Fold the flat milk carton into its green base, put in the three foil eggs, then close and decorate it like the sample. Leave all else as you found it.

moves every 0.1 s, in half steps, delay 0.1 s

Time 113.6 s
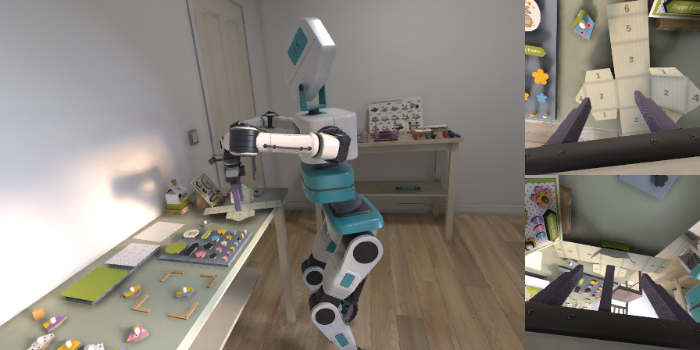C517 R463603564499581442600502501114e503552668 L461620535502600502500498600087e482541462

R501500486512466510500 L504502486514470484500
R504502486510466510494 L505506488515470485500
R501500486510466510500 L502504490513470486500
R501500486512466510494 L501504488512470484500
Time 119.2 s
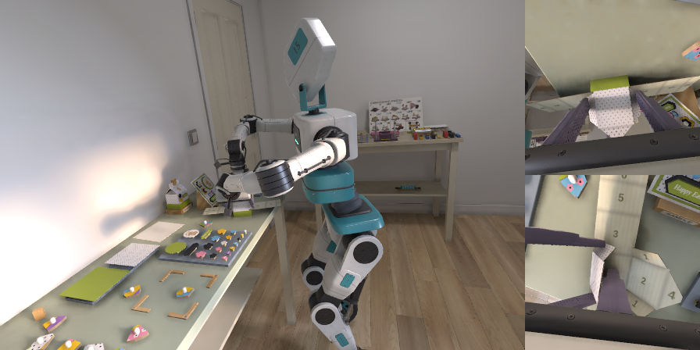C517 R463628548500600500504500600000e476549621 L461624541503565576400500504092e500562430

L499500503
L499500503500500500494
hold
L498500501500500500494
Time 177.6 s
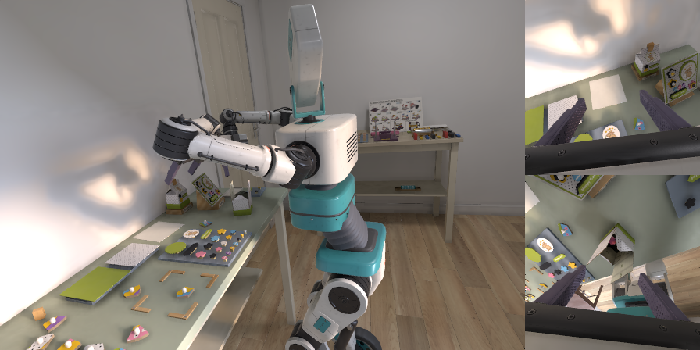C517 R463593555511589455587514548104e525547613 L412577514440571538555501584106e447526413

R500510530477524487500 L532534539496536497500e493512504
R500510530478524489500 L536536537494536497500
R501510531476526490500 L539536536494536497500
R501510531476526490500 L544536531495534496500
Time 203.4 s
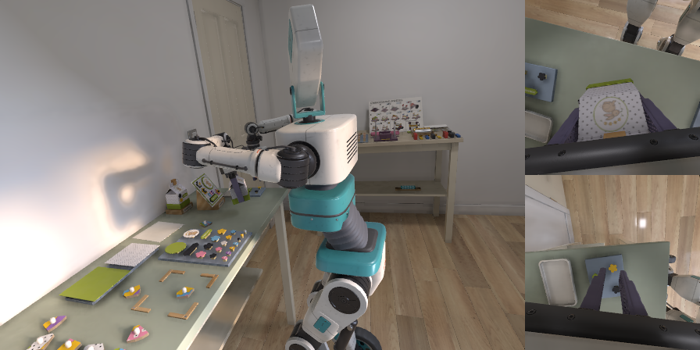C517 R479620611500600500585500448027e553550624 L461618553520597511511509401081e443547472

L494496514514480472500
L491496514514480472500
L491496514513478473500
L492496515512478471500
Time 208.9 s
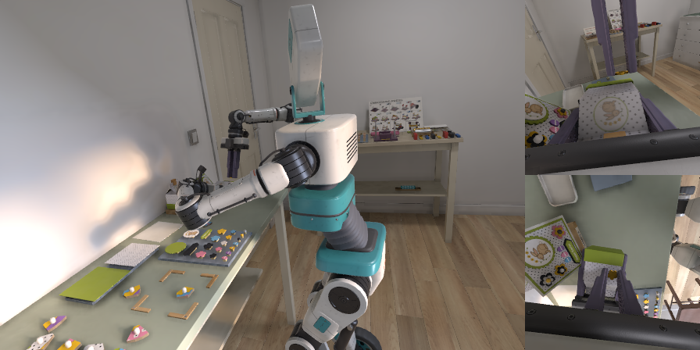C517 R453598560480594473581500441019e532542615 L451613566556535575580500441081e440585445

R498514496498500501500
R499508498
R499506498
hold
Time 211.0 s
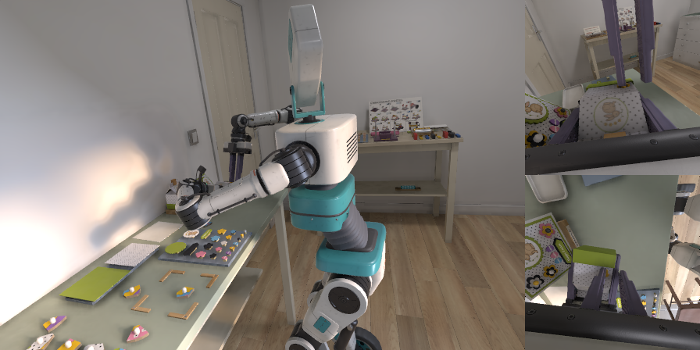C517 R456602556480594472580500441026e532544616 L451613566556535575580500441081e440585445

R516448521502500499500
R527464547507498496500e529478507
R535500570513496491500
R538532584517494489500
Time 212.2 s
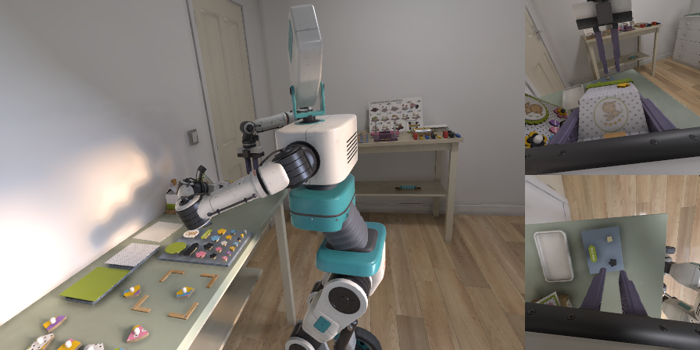C517 R475618596499600498586500448026e546546622 L451613566556535575580500441081e440585445

R502510504502500499500
hold
hold
R500524500500502500500
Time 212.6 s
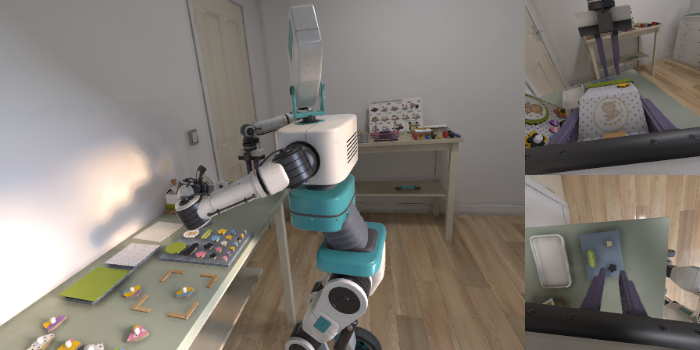C517 R476620598500600500586500448026e546548622 L451613566556535575580500441081e440585445

R500548500
R500548500500502500500
R500534500501502502500
R502518499
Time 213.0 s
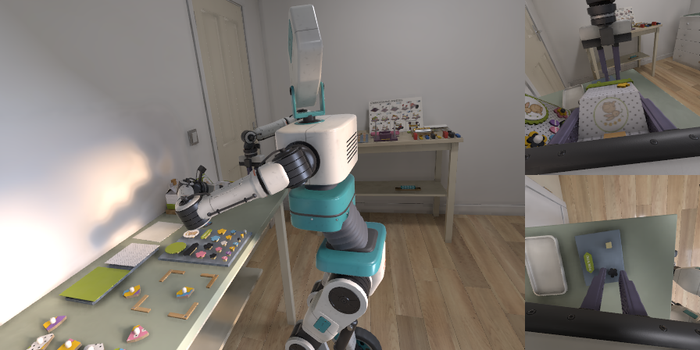C517 R476628598500600500585500447026e546551622 L451613566556535575580500441081e440585445

hold
hold
R500500500500500500497
hold
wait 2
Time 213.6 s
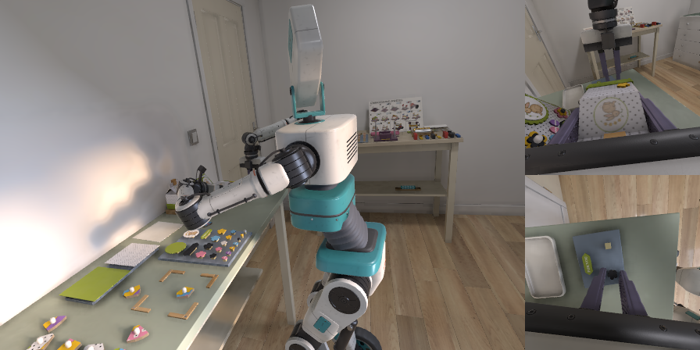C517 R476630598500600500585500447026e546552623 L451613566556535575580500441081e440585445

R500500500500500500497
hold
R500500500500500500497
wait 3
R500466500
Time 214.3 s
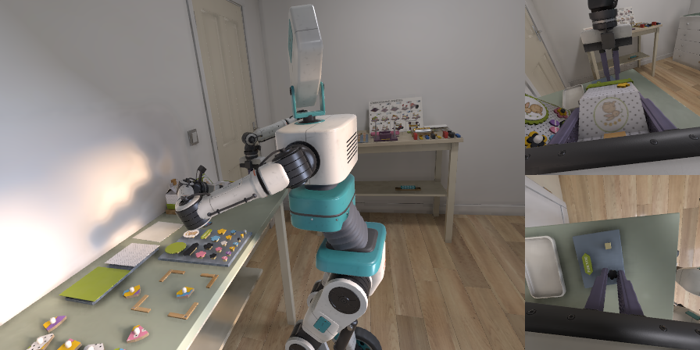C517 R476630598500600500585500447019e546552623 L451613566556535575580500441081e440585445

R498430496
R486412478495502503500
R475414457491502505500
R462424437487502509500e475466486
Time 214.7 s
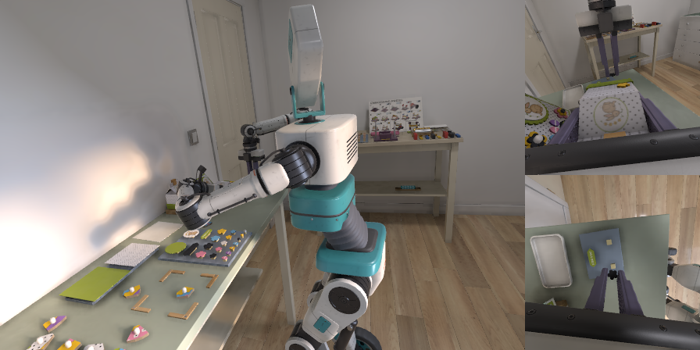C517 R475618596499600499584500446019e546548622 L451613566556535575580500441081e440585445

R452436419483504511500
R449442414482506512500
R448444412482504512500
R448442412482504512500
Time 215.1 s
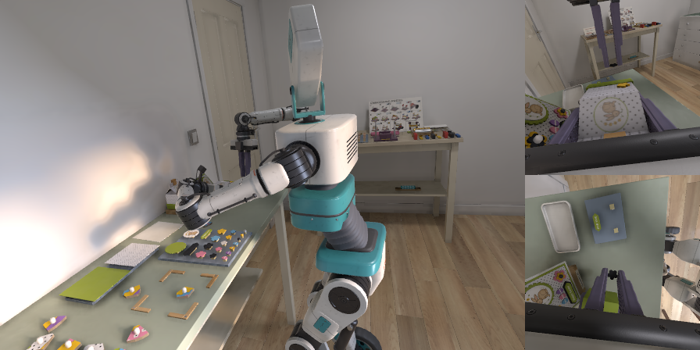C517 R465603580491599488583501444019e540542619 L451613566556535575580500441081e440585445

R449446414482504512500
R451472422483504511500
R457500432487504509500
R469526455e479508491
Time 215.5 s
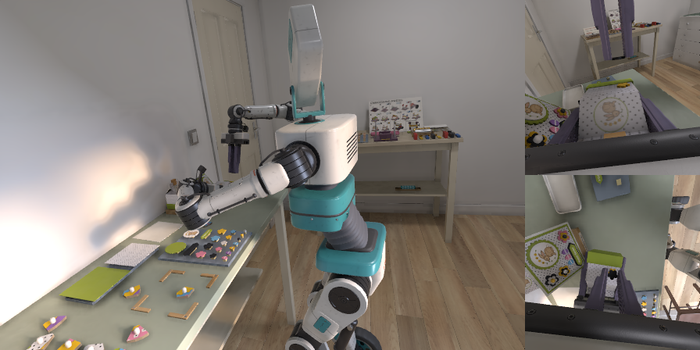C517 R454593561482595476581500441019e531540614 L451613566556535575580500441081e440585445

R483538477497500504500e489510497
R494530492
R498516496
R499508498
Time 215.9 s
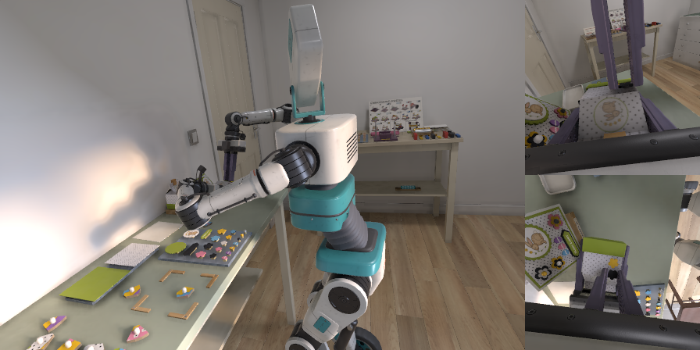C517 R450599555480594473580500441019e527542613 L451613566556535575580500441081e440585445

R499506498
hold
R500502500500500500507
hold
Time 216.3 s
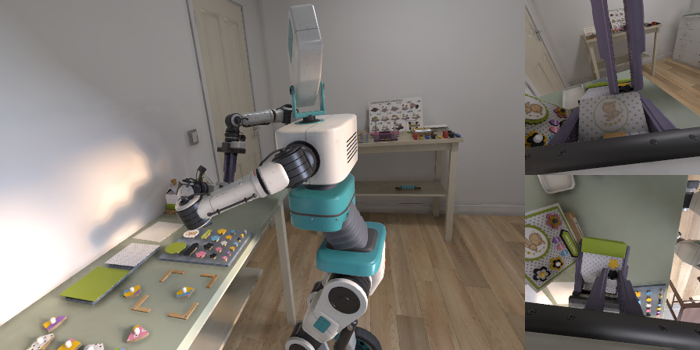C517 R450600554479594473580500441019e527542613 L451613566556535575580500441081e440585445

hold
hold
hold
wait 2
R501492502
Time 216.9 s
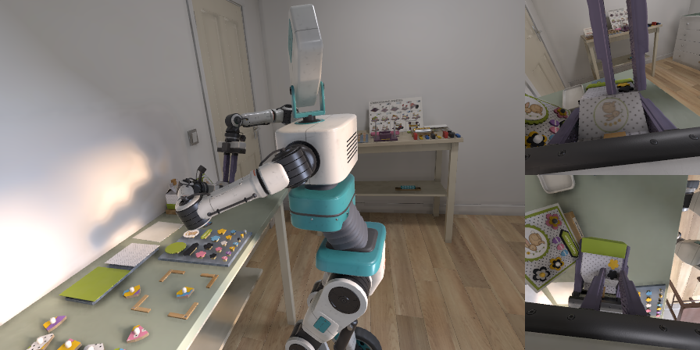C517 R450600554479594473580500441026e527542613 L451613566556535575580500441081e440585445

R505484502
R517488493
R525496484
R516504487
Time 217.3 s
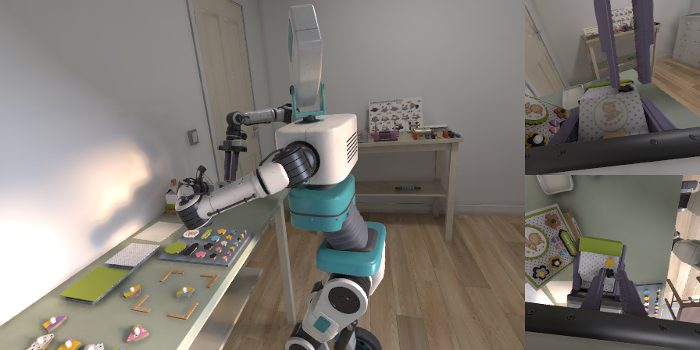C517 R452598553479594473580500441026e528541613 L451613566556535575580500441081e440585445

R503508494
R498510496
R498508496
hold
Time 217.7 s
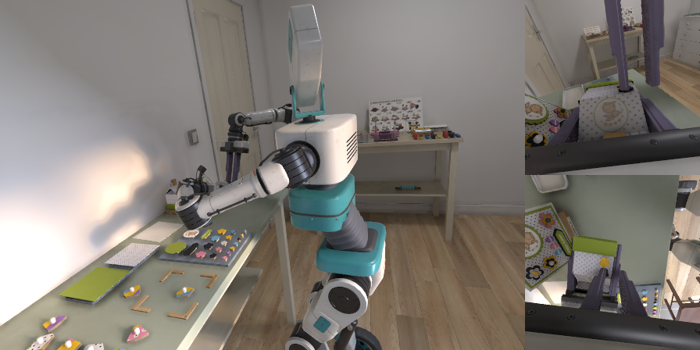C517 R453599552479594473580500441026e528542614 L451613566556535575580500441081e440585445

hold
hold
R506472508
R512444518500500500496
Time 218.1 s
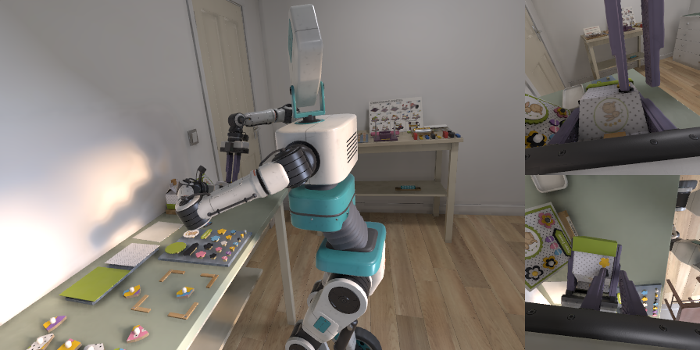C517 R454599552480594473580500441026e528542614 L451613566556535575580500441081e440585445

R516428539504496498500
R520430558509490495500
R521444577512484493500
R522462592516482491500e519478501
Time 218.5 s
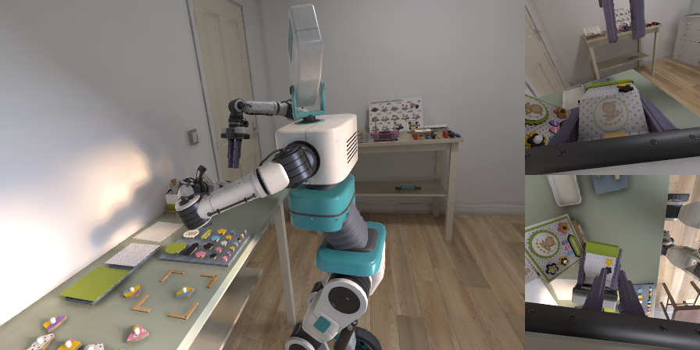C517 R457584562482595476583501445022e532537614 L451613566556535575580500441081e440585445

R523482601518480491500
R523496601519478490500
R520510601519478490500
R520524596519480492500
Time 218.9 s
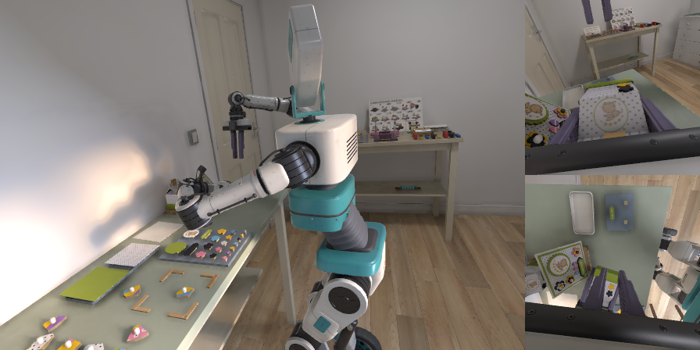C517 R462581583492599486591502459022e536535615 L451613566556535575580500441081e440585445

R517550579515484494500
R512576561511488494500
R509592547509490495500
R506594537508492498500e511532512
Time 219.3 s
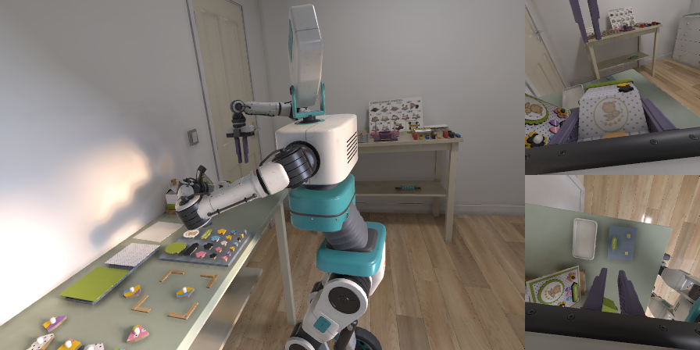C517 R465594600498600495595500469022e539539618 L451613566556535575580500441081e440585445

R506594533508494498500e510530510
R506592528505494497500e506530508
R504580520504496498500
R502558512
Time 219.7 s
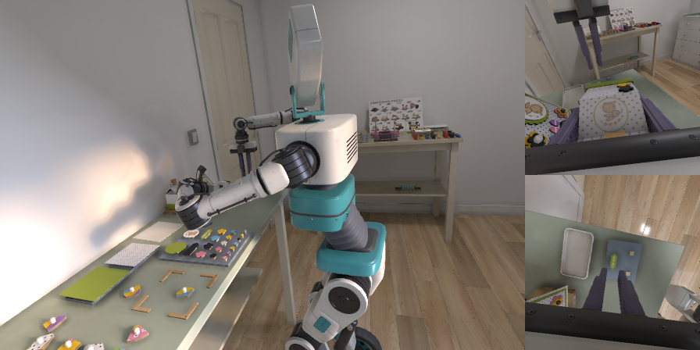C517 R467614606500600499597500474022e540546620 L451613566556535575580500441081e440585445

R502530504
R500510500
hold
hold
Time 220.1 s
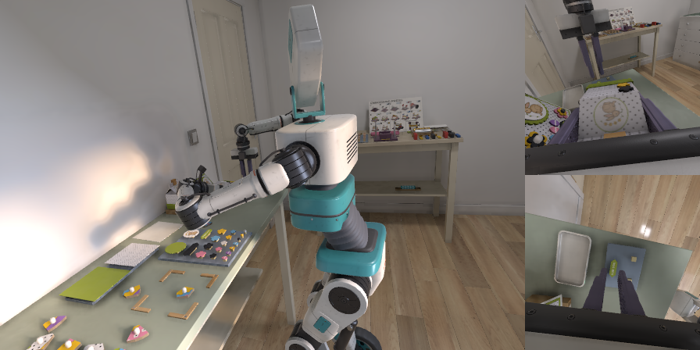C517 R467620607500600500597500475022e541550621 L451613566556535575580500441081e440585445

hold
hold
R500498500
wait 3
R502526499
R502550499
R503552501500498500500
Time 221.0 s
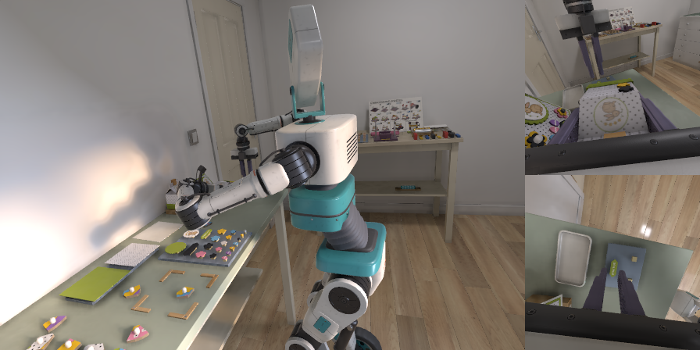C517 R467622607500600500597500475022e541550621 L451613566556535575580500441081e440585445

R501536502
R502518499
hold
hold
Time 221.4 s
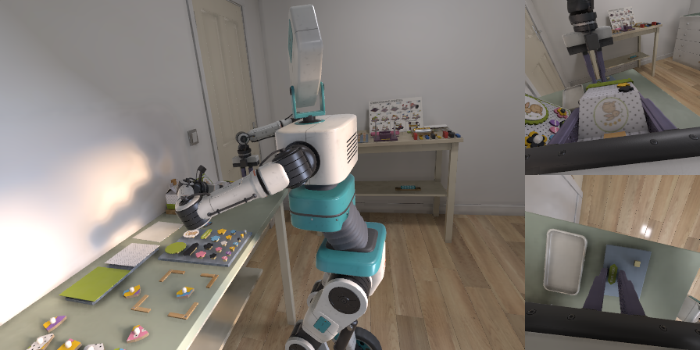C517 R467630607500600500597500475022e540554621 L451613566556535575580500441081e440585445

R499498503500500500497
R499500503500500500496
R500500500
hold
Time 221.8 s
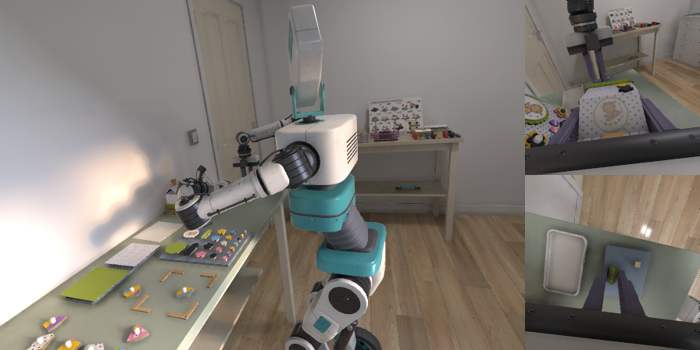C517 R467630607500600500597500475022e541554621 L451613566556535575580500441081e440585445

R500500500500500500497
hold
R500500500500500500497
hold
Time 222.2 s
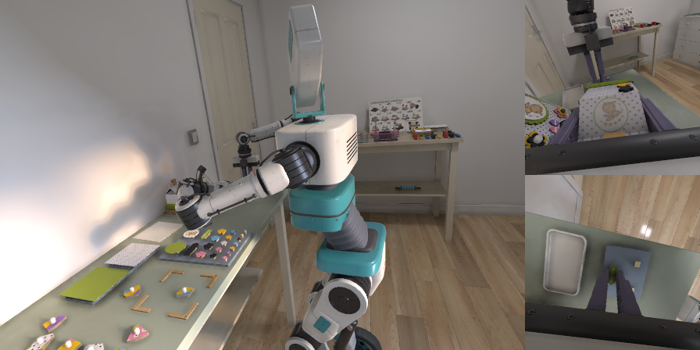C517 R467630607500600500597500475015e541554621 L451613566556535575580500441081e440585445

hold
hold
R500464500
R498430496501498502500
R492418486500488504500
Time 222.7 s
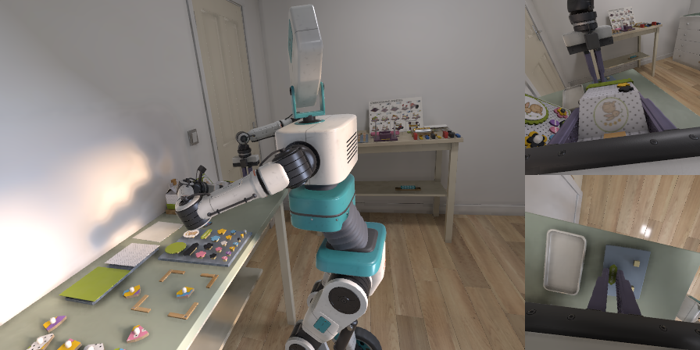C517 R467627607500600500597500475014e541553621 L451613566556535575580500441081e440585445

R488428473498478505500
R480446463497470506500
R476464456496466509500
R475472454497464511500
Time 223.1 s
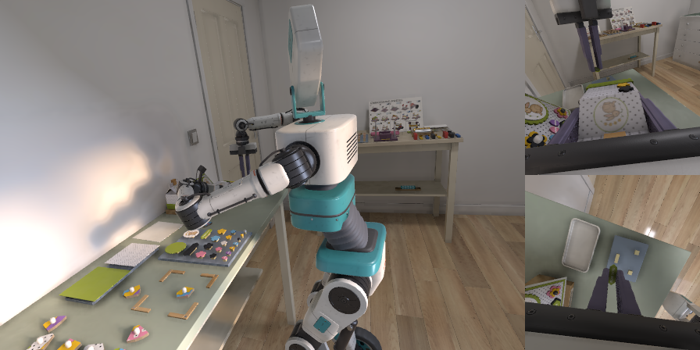C517 R464612602496600499599504490014e540548620 L451613566556535575580500441081e440585445

R477472453495462512500e493486495
R477472453495462512500e490486494
R478472455497464511500
R477474453497464511500
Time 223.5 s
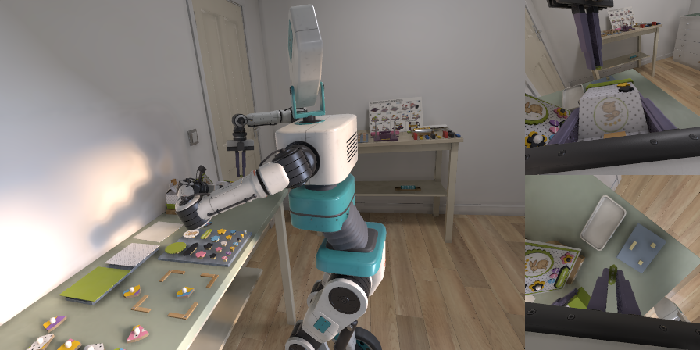C517 R459606592488599493598513517014e539545619 L451613566556535575580500441081e440585445

R477474453494464510500
R478472455494464510500
R478472455497464511500
R477472453497464511500
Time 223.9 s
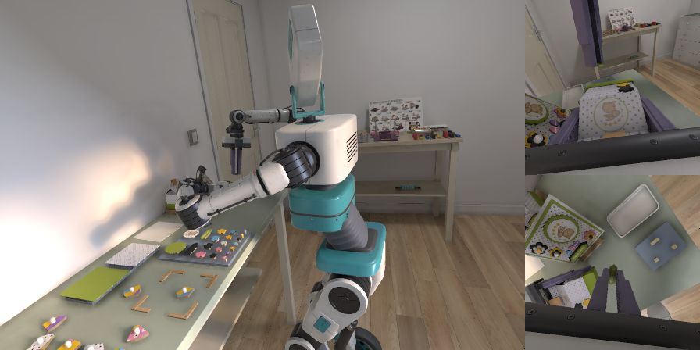C517 R455600582484598486588521543014e535545618 L451613566556535575580500441081e440585445

R477472453495462512500
R478472455495462512500
R480476454497464511500
R477496453496470509500
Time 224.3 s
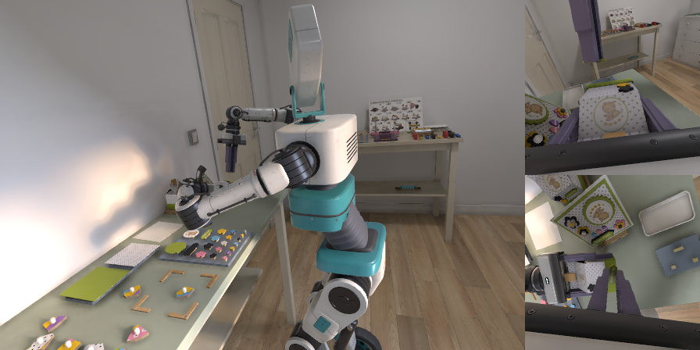C517 R450593572480596478570529565014e531544615 L451613566556535575580500441081e440585445

R476518456498476508500
R481536469498486505500
R488542482
R494532492
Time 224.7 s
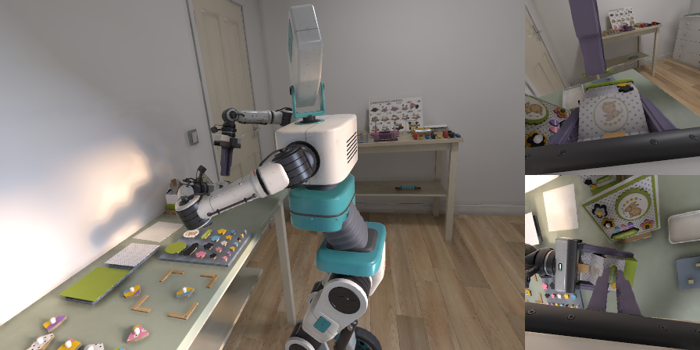C517 R445596563479594473556534576014e526547613 L451613566556535575580500441081e440585445

R498516496
R499508498
R499506498
hold
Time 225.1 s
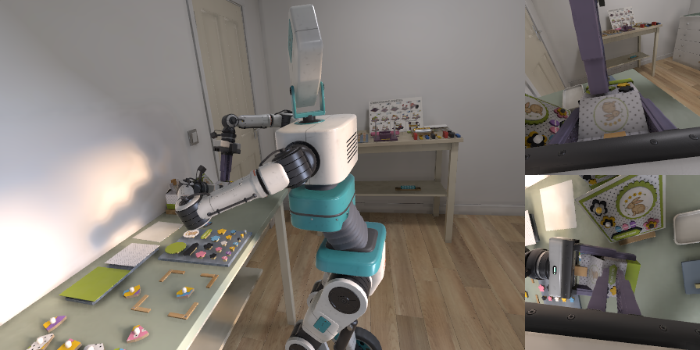C517 R444601562479594473556534576014e525549613 L451613566556535575580500441081e440585445

R499502498500500500507
hold
hold
hold
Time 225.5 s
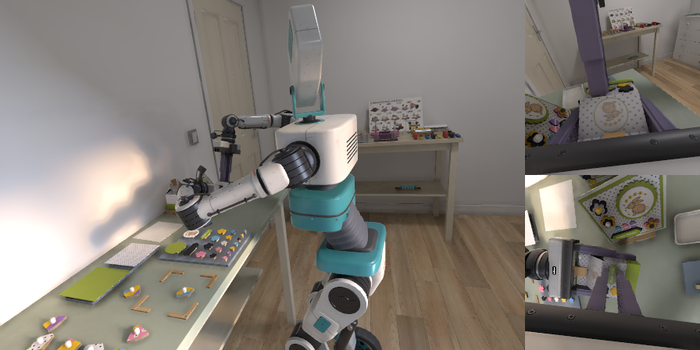C517 R444601562479594473556534576021e525549613 L451613566556535575580500441081e440585445

R500500500
R501492502
R502484504
R494482494e494484494
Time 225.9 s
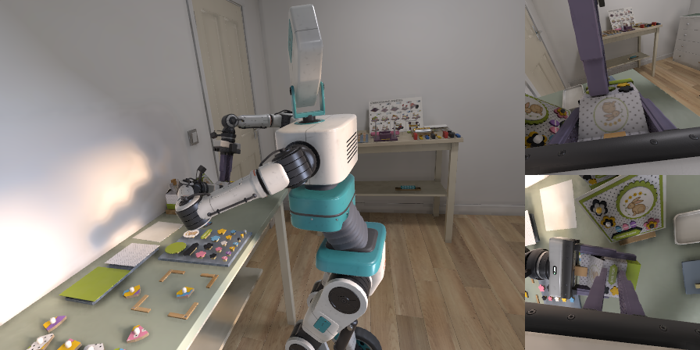C517 R444600562479594473556534576021e525549613 L451613566556535575580500441081e440585445

R486488482
R489498483
R495506491
R498510496
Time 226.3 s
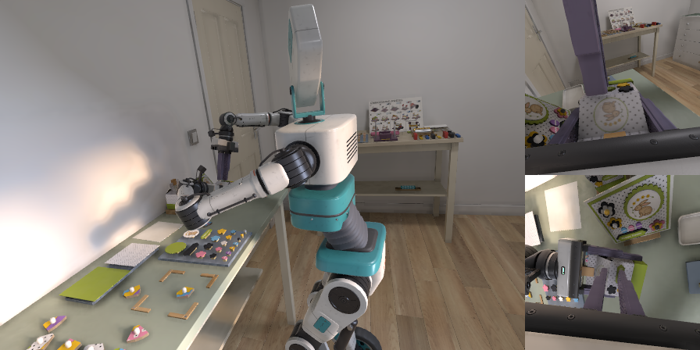C517 R442598559479594473556534576021e523547611 L451613566556535575580500441081e440585445

R499508498
hold
R500504500
hold
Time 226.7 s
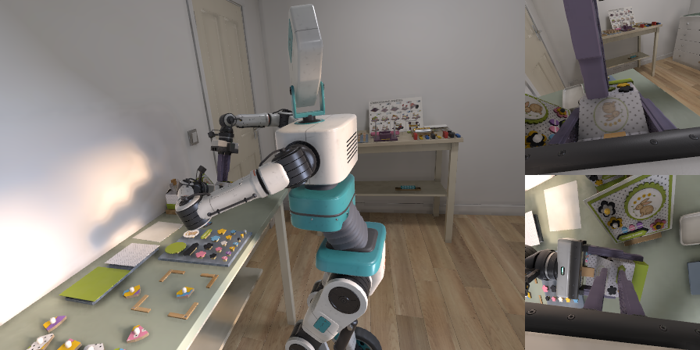C517 R442599559479594473556534576021e522548611 L451613566556535575580500441081e440585445

hold
R505472509
R514444522
R525432543
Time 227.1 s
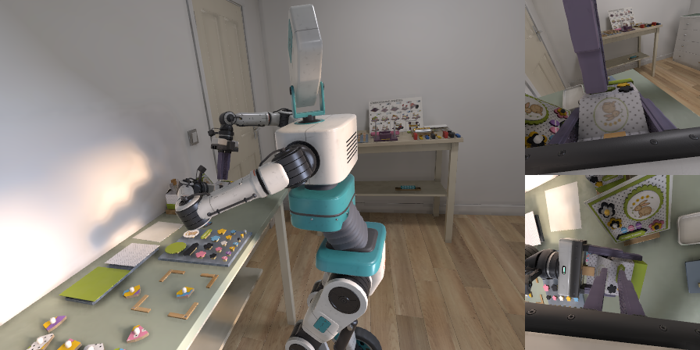C517 R443595560479594473556534576021e523547611 L451613566556534575580500441081e440585445

R536440563
R543458579
R545476587
R546482591
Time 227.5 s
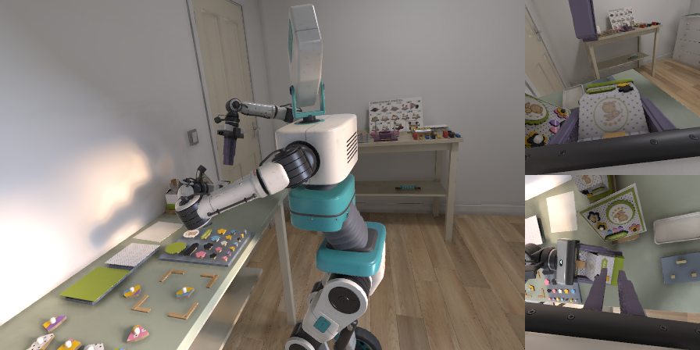C517 R451585575479594473556535576021e531543616 L451613566556535575580500441081e440585445

R545482589e554496521
R541486580
R533488566
R519494540
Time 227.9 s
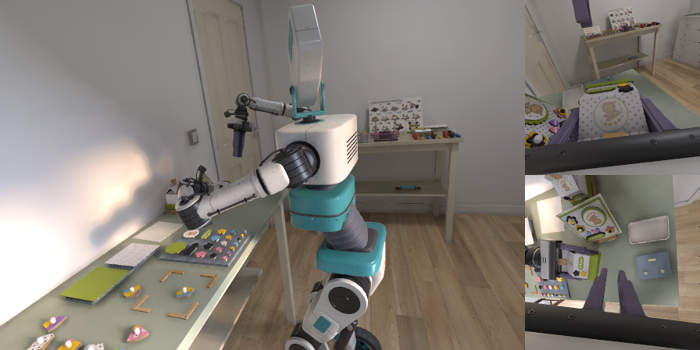C517 R460581593479594472556535575021e543544621 L451613566556535575580500441081e440585445

R507498512
hold
hold
L505502497496508509500
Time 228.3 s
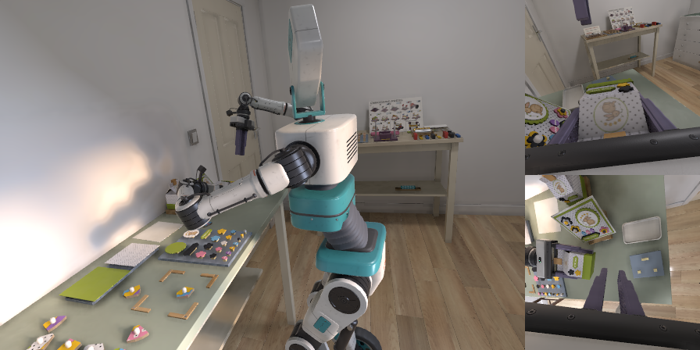C517 R462580596479594472556535576021e546544621 L451613566556535575580500441081e440585445

L511506492492514518500
L514508488488518524500
L513508486487520527500e489454522
L513508486487522530500
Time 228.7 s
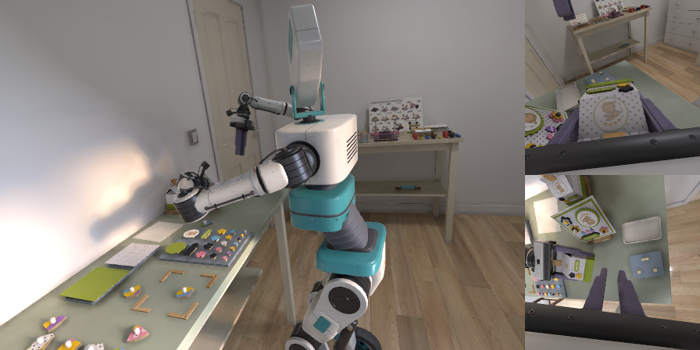C517 R462581596479594473556534576021e546544621 L454614564558547567573506432081e438580447

L513510486487522530500
L512510484486522528500
L512508484486522528500
L510508485487522530500
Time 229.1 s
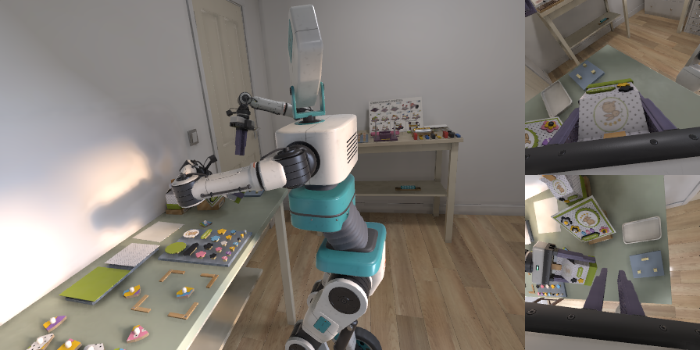C517 R462581596479594473556534576021e546544621 L456616561555566551559513420081e437571453

L512508484487522530500
L510506485486522528500
L510506485486522528500
L509506486487520530500
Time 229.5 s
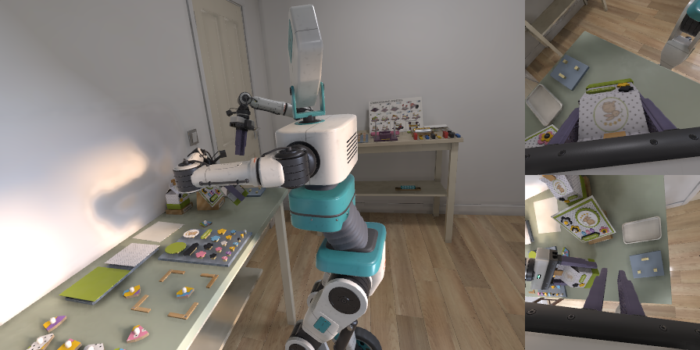C517 R462581596479594473556534576021e546544621 L459618558546582535541515410081e437562459

L509506486487520530500
L509506486486522528500
L509504486487522527500
L506504486487522527500
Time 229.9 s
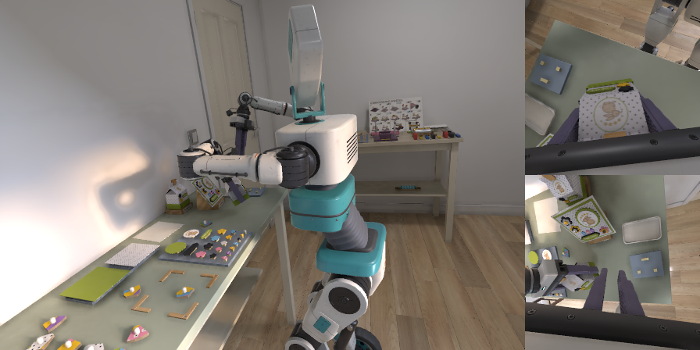C517 R462581596479594473556534576021e546544621 L460619555531593520523513404081e440554466

L506504486487522530500
L507504487487522530500
L507506487486520528500
L505524488488518524500
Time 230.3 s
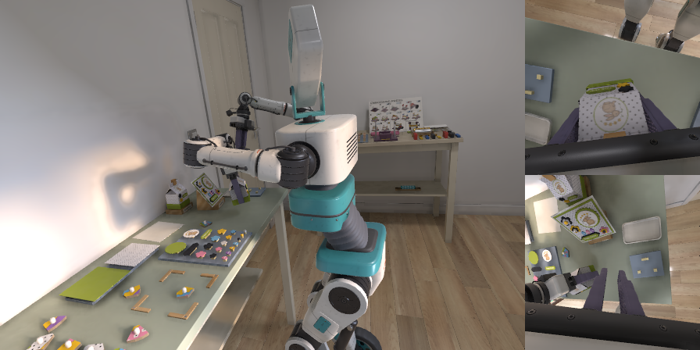C517 R462581596479594473556534576021e545544621 L462620552512599506505506400081e443547473

L504544491491516521500e516496530
L504550495495510512500e509504518
L502544499
L500538500
